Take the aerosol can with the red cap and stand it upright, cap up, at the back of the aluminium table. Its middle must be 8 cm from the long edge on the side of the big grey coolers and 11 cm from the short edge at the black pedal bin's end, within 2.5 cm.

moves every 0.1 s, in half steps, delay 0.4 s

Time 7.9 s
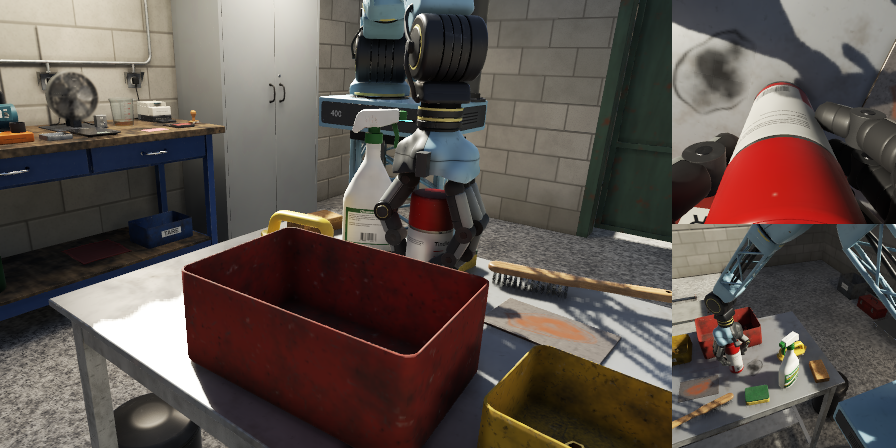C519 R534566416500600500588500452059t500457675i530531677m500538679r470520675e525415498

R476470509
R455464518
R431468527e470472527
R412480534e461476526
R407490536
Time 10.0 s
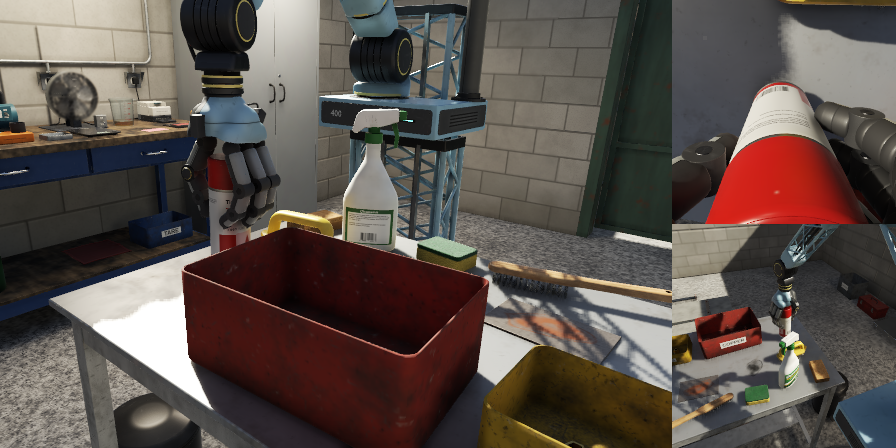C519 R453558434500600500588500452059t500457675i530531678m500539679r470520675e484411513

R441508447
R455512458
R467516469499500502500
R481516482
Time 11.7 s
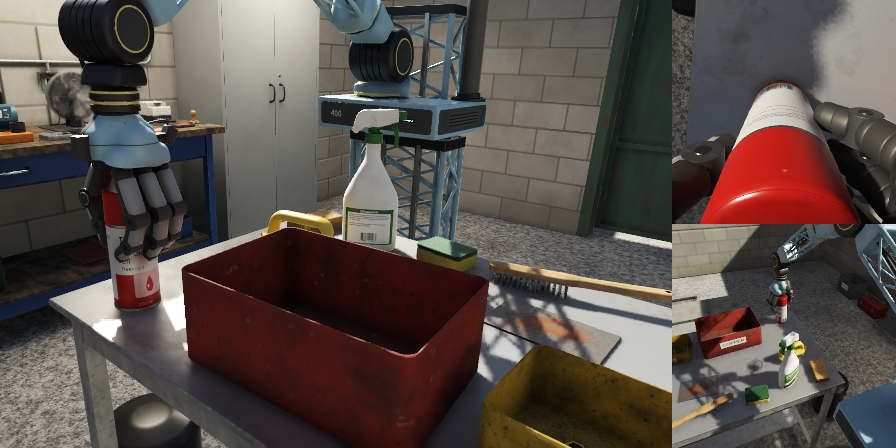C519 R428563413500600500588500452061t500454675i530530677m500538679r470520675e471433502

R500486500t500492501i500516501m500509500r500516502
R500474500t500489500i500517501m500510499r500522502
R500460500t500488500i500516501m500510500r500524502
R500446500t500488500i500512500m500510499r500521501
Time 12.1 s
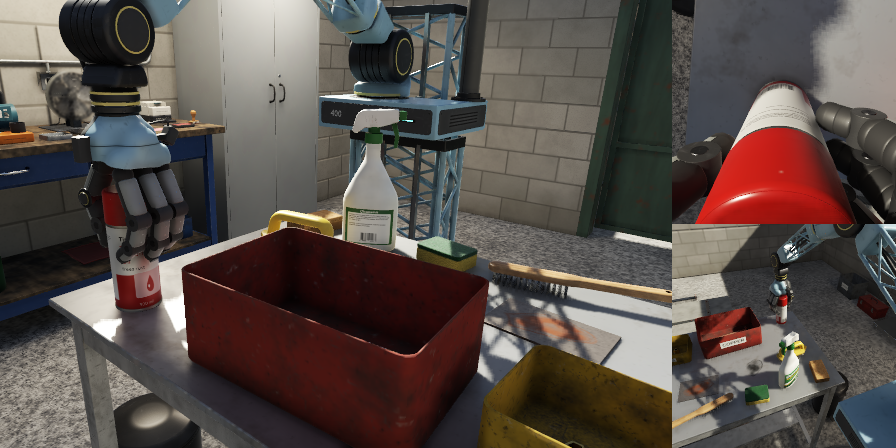C519 R428563413500600500588500452064t500453676i530532677m500540679r470523675e471433502

R499434502t500489500i500511500m500510500r500517500
R499420502t500488500i500511500m500511500r500514500
R500414500t500489500i500511500m500510500r500511500
R500418500t500494500
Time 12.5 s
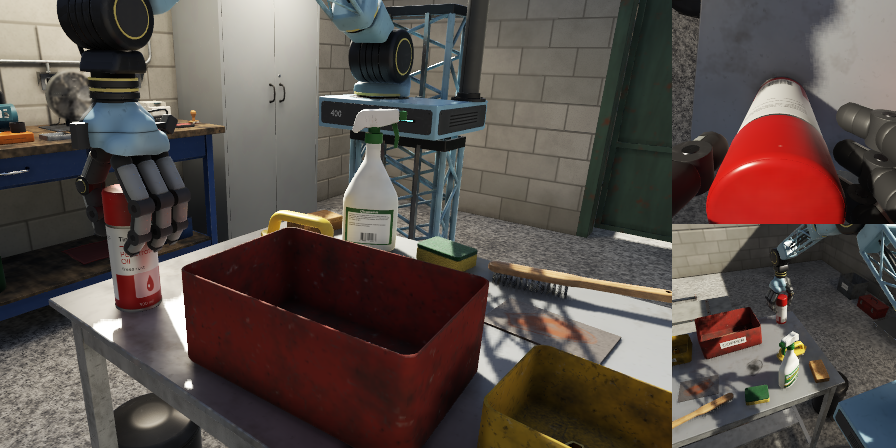C519 R428557413500600500588500452087t500442676i530551678m500552679r470547678e472429504

R500430500
R500442500t500501500
R502456501t500502500
R500470500t500502500
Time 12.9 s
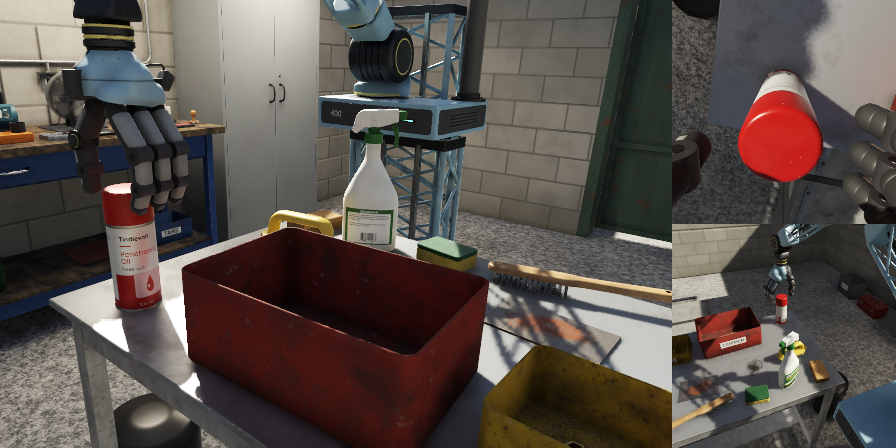C519 R428539413500600500588500452112t500429676i530564678m500564679r470564678e474422509

R501482498t500502500e508496498
R500492500
hold
hold
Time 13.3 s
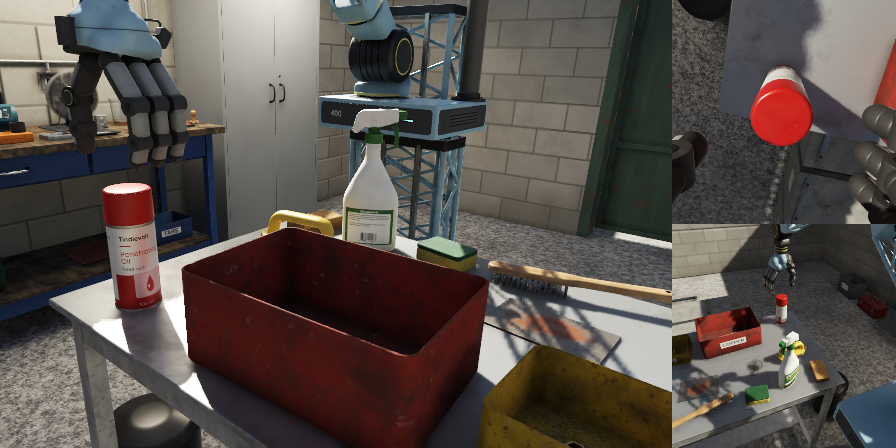C519 R428528413500600500588500452113t500430676i530566678m500566678r470566678e476418511

hold
hold
hold
hold
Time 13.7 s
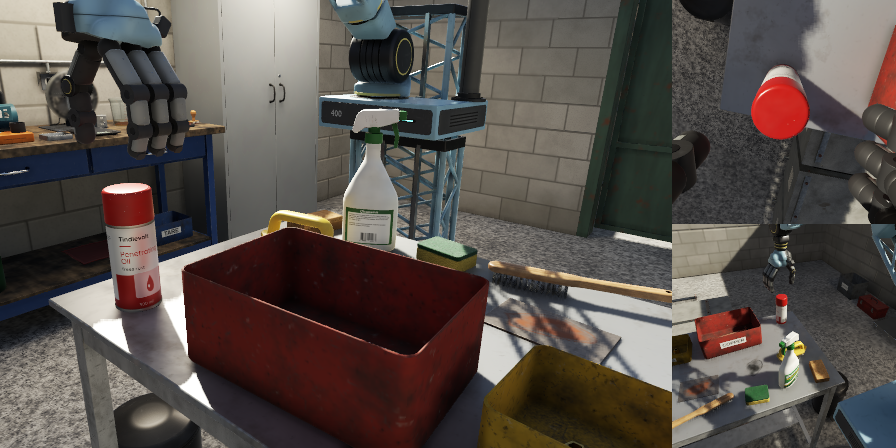C519 R428526413500600500588500452112t500431676i530566678m500566678r470566678e477418511

hold
hold
hold
hold
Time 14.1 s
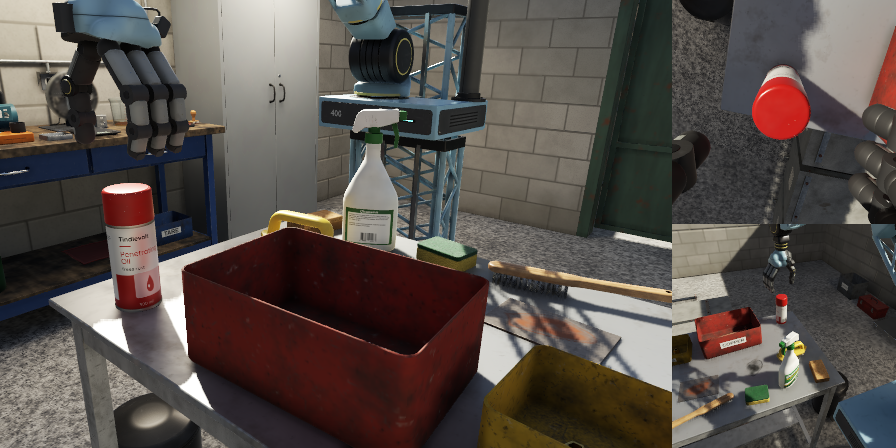C519 R428526413500600500588500452112t500431676i530566678m500566678r470566678e477418511

hold
hold
hold
hold
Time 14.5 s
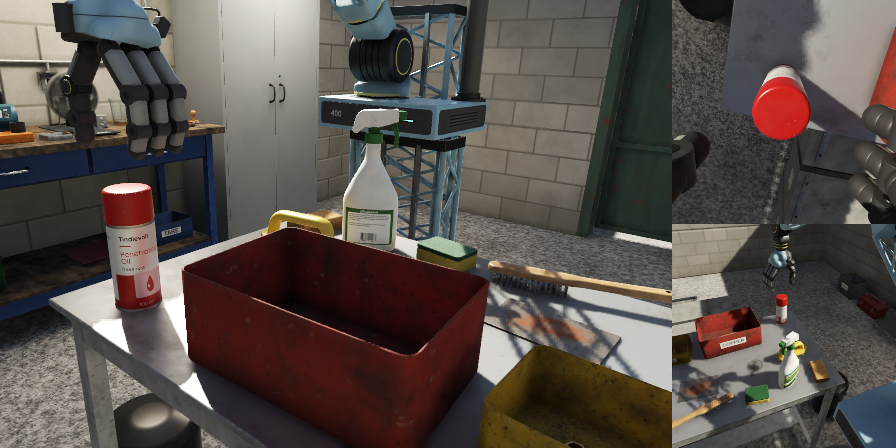C519 R428526413500600500588500452112t500431676i530566678m500566678r470566678e477418511

done
